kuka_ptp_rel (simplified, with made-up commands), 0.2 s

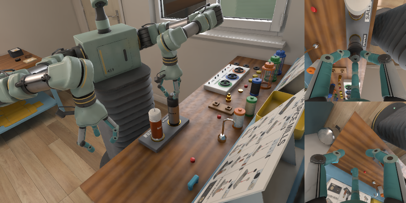R joints 105 44 -89 94 -123 124 71, 515 -260 235, 0 0 -100, -43 90 0, 60, tips 0 -38 146, 33 19 146, -33 19 146. L joints 111 33 -100 121 -105 100 -78, 399 115 191, -1 0 -100, -68 -73 0, 30, tips 0 23 147, 20 -12 147, -20 -12 146. Torso joints 324. Base. Camera 1023 -326 680, -73 39 -56, 54 84 -11

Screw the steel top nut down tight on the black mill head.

R: GRIP(60.6)
L: PTP_REL {A1 -1.43, A2 0.08, A3 1.82, A4 -0.07, A5 -1.53, A6 2.09, A7 23.23}
L: GRIP(30.4)
